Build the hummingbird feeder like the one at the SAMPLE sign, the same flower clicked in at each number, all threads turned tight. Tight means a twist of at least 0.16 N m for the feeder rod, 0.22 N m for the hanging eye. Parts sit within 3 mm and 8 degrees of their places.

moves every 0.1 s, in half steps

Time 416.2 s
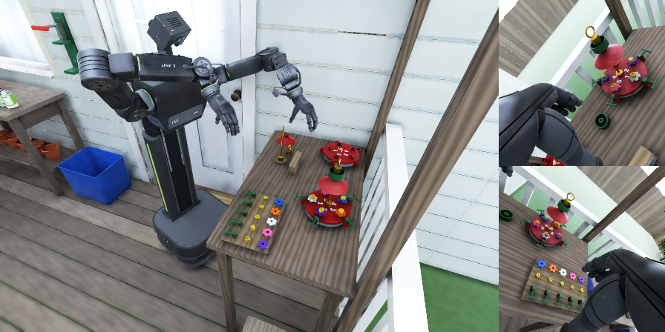C538 R482614450500600500575500434080t513490603i518589604m503590605r489590602l476588586e394560435 L554630480500600500425500566081t513510603i518411604m503410605r489410602l476412586e526592571

R498498501 L498498501
R499500480
R503504447500498500500
R508506411
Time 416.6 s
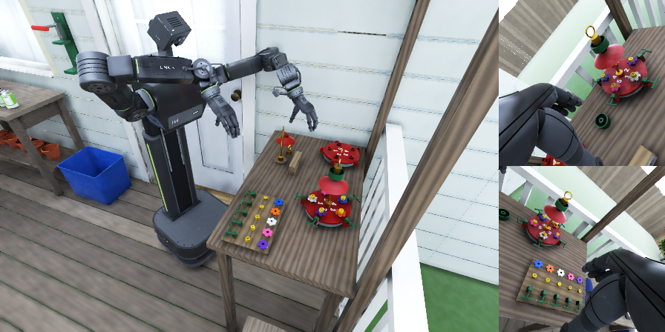C538 R482614445500600500576500435080t513490603i518589604m503590605r489590602l476588586e394562434 L554630480500600500425500566081t513510603i518411604m503410605r489410602l476412586e526592571

R509510386500496500500
R507510374499496498500e485542465
R505512370499496498500e486540467
R499514371499496498500e489542470 L496498502
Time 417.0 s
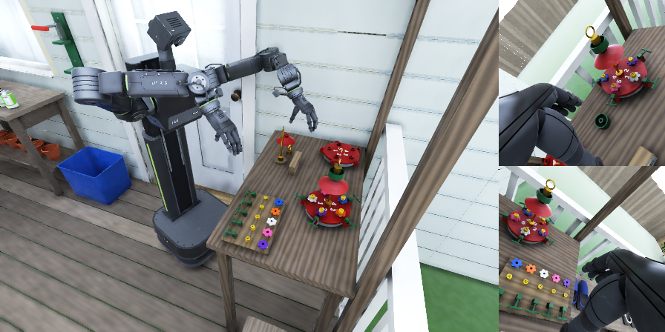C538 R484616422500600501577501437080t513490603i518589604m503590605r489590602l476588586e391569427 L554630480500600500425500566081t513510603i518411604m503410605r489410602l476412586e526592571

R494516371497496499500e489544470
R479520372497494499500e483544470
R465522375497494499500e475544472
R442522391499494498500e455542476
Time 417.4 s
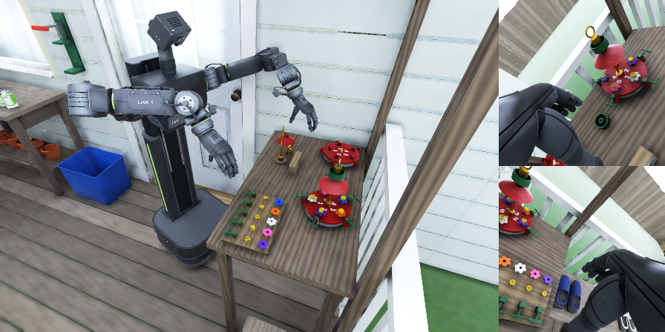C538 R481620399500600500580500439080t513490603i518589604m503590605r489590602l476588586e387577422 L554630480500600500425500566081t513510603i518411604m503410605r489410602l476412586e526592571

R417522409499494498500
R395524440500492500500
R379524468498492501500
R374522498500494500500
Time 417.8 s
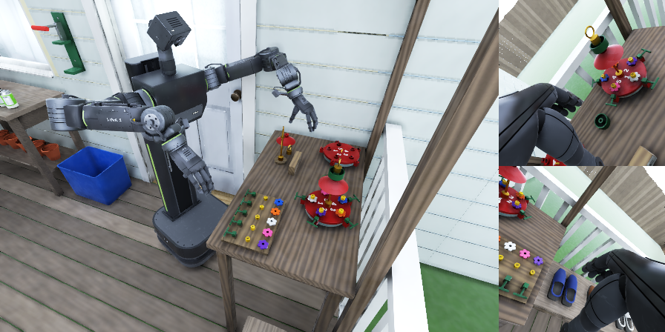C538 R462625389500600500582500443080t513490603i518589604m503590605r489590602l476588586e371585419 L553630480500600500425500566081t513510603i518411604m503410605r489410602l476412586e526592571

R370518517500494500500
R373516532501494502500
R375516540
R378516547501496502500
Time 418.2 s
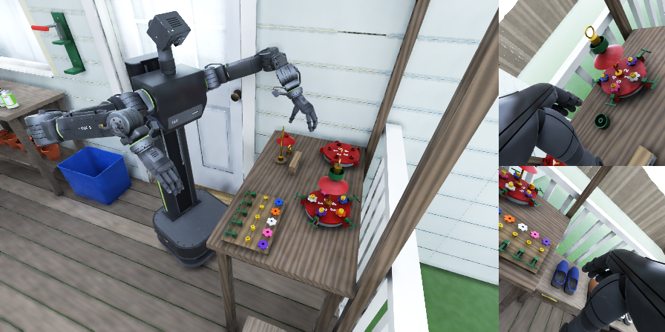C538 R439628394501600500584499446080t513490603i518589604m503590605r489590602l476588586e349599422 L553630480500600500425500566081t513510603i518411604m503410605r489410602l476412586e526592571

R378516551501496502500
R391514550501496502500
R409512542502496504500
R440508527
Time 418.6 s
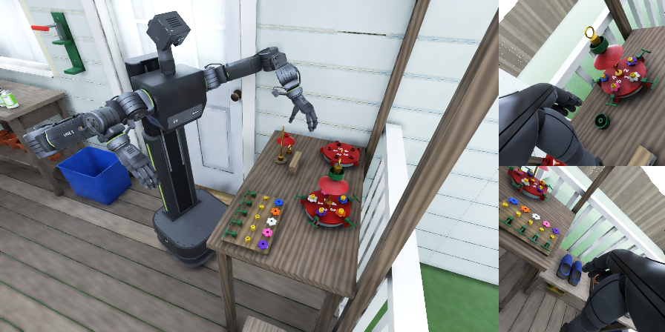C538 R420631401501600500585499448080t513490603i518589604m503590605r489590602l476588586e334616430 L553629480500600500425500566081t513510603i518411604m503410605r489410602l476412586e526592571

R470502515
hold
hold
hold
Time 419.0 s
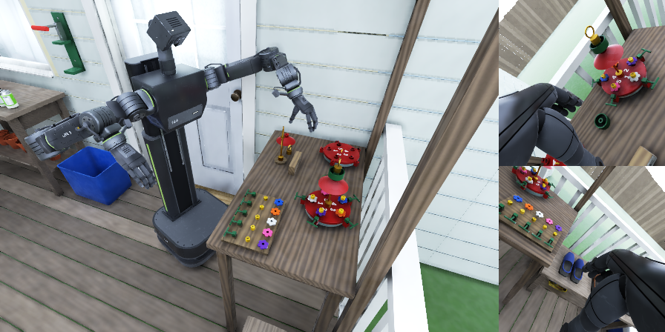C538 R418631402500600500585500448080t513490603i518589604m503590605r489590602l476588586e333619432 L554630480500600500425500566081t513510603i518411604m503410605r489410602l476412586e526592571

hold
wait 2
R498498505
hold
hold
